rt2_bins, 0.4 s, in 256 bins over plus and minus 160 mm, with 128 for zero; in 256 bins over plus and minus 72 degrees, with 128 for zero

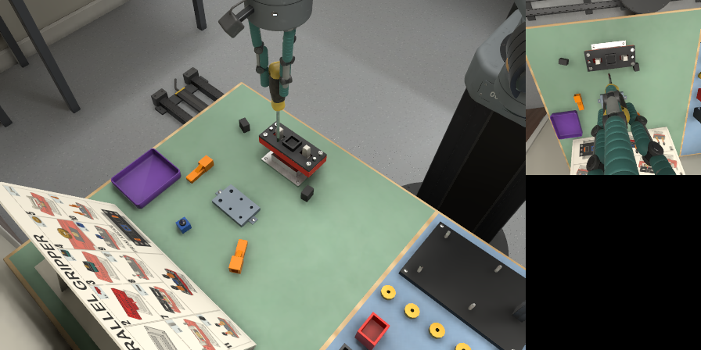R 411 -315 264, 0 -1 -100, -59 81 -1, 31. Base. Camera 840 80 809, -40 -41 -82, -69 73 -3

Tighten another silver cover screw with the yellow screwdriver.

0 138 166 128 128 128 211 211 128 128 128
